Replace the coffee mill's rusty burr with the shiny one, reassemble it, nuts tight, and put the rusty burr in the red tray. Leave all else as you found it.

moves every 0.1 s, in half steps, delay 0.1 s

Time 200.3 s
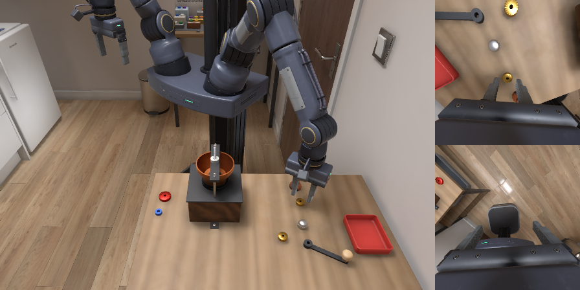C537 R414596494500600500421500561110e402515568 L560662403500600501416500554037e530543442

hold
L499516503498500501500
L499532503
L501536502
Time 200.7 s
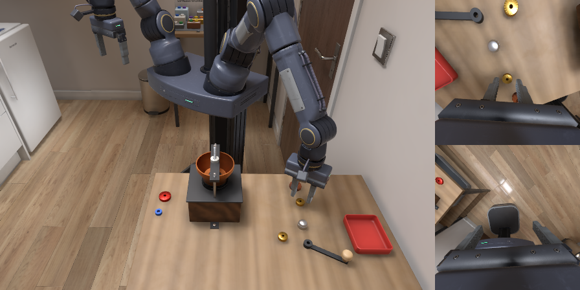C537 R414596494500600500421500561110e402515568 L560664403500600500416500554037e530543442

L501528502
L499514503
hold
hold
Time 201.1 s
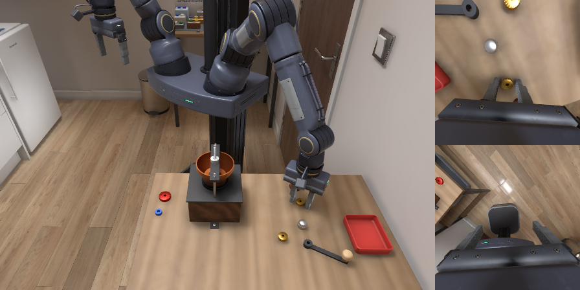C537 R414596494500600500421500561110e402515568 L560669403500600500416500554037e531547439

L501498502500500500478
hold
hold
hold
hold
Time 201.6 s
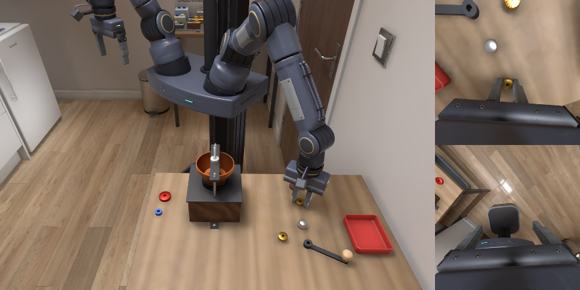C537 R414596494500600500421500561110e402515568 L560669403500600500416500554024e531548439

hold
L497478504
L493456504
L476422506
L458398514500498500500
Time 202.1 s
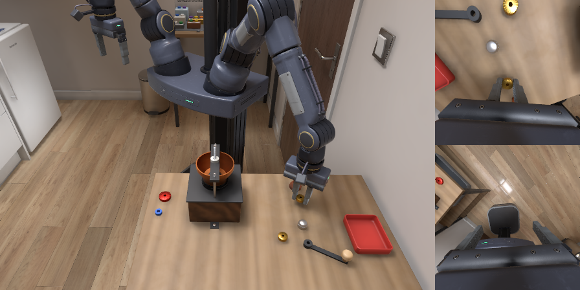C537 R414596493500600500421500561110e402515568 L559664403500600500416500554023e530544441

L433390519500496500500
L415394524500496500500
L401406527502494499500
L393414530502492499500
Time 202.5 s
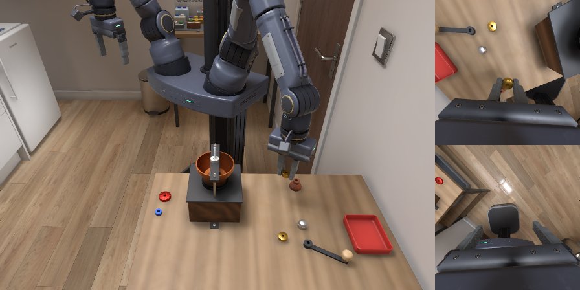C537 R413596494500600500421500561110e402515568 L544642406500600499415500552023e522528454

L387422531500492500500
L380426532500494500500
L379432533501494502500
L380440532501494502500e485474556
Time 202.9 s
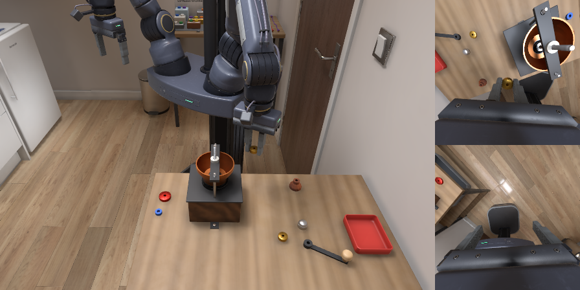C537 R413596494500600500421500561110e402515568 L521626412501600499412501548023e514517470

L395454529500494500500e487482542
L414468522e475490530
L442484516e469498515
L466494509501498502500e473500508
